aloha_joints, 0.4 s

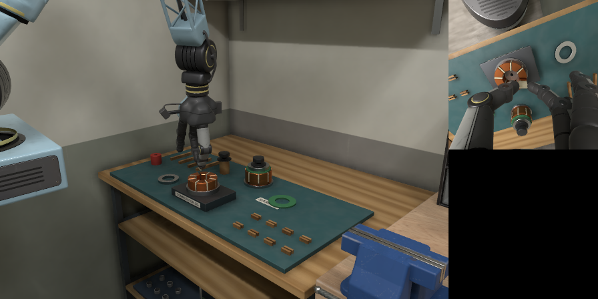R joints 19 32 26 127 -25 25 -45, 575 43 122, 2 6 -100, 33 94 6, 15, tips 0 -20 176, 30 99 175, 0 18 178, -30 100 175. Torso joints 588. Camera -25 -826 497, 59 74 -32, 78 -63 -3
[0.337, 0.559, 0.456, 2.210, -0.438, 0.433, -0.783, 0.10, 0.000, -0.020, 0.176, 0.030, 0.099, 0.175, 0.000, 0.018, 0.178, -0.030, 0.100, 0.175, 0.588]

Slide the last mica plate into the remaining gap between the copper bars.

[0.346, 0.579, 0.459, 2.205, -0.428, 0.424, -0.785, 0.00, 0.000, -0.014, 0.174, 0.030, 0.100, 0.175, 0.000, 0.009, 0.175, -0.030, 0.099, 0.175, 0.588]
